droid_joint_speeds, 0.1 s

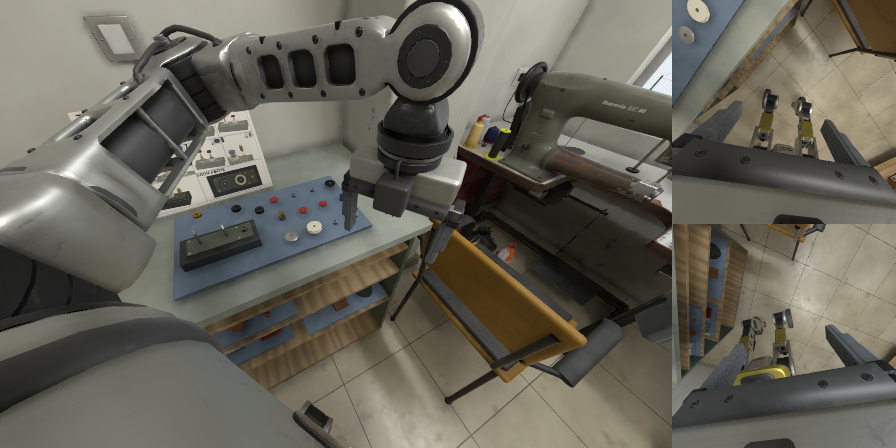R joints 131 57 -96 129 -55 98 -106, 283 -192 295, 0 0 -100, 0 -100 0, 110. L joints 99 33 -80 120 104 -99 89, 332 82 224, 0 0 -100, 0 -100 0, 110. Torso joints 434. Base. Head 30 45. Camera 111 40 460, 61 35 -71, 50 -87 0

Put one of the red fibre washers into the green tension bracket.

[0.00, -0.02, 0.00, -0.01, 0.00, 0.00, 0.01, 0.00, 0.00, 0.01, 0.00, 0.00, 0.00, 0.00, -0.01, 0.00, 0.000, 0.186, 0.002, 0.53, 0.00, 0.00]
